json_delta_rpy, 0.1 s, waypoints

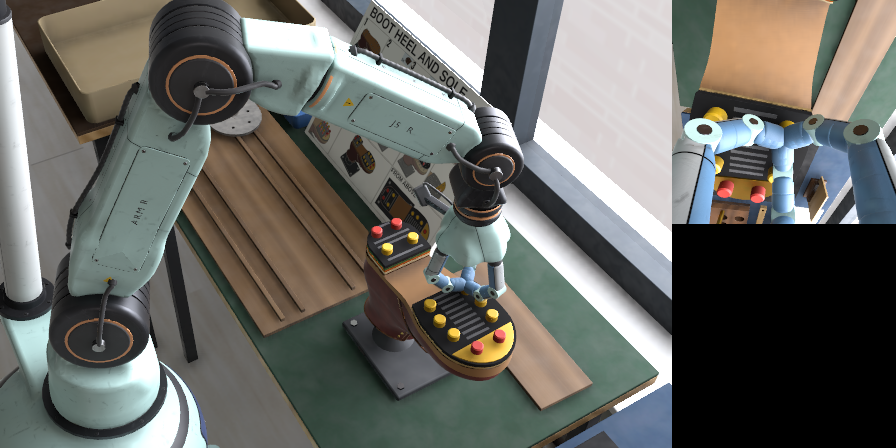R 413 -167 1033, 1 -1 -100, 96 -30 1, 0, tips 0 -7 130, 5 3 131, -7 3 131. Base. Camera -129 -738 1947, 35 60 -72, 86 -50 1

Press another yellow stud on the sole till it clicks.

{"arm": {"position": {"x": 2.4, "y": -4.8, "z": 6.1}, "rotation": {"roll": 0.2, "pitch": 0.3, "yaw": -0.1}, "thumb": {"thumb_x": 0.0, "thumb_y": 1.2, "thumb_z": 1.0}, "index": {"index_x": -3.0, "index_y": 0.0, "index_z": -0.2}, "middle": {"middle_x": 4.3, "middle_y": -1.0, "middle_z": -0.5}}, "base": {"forward": -0.1, "left": 0.1, "turn_left": 0.0}}
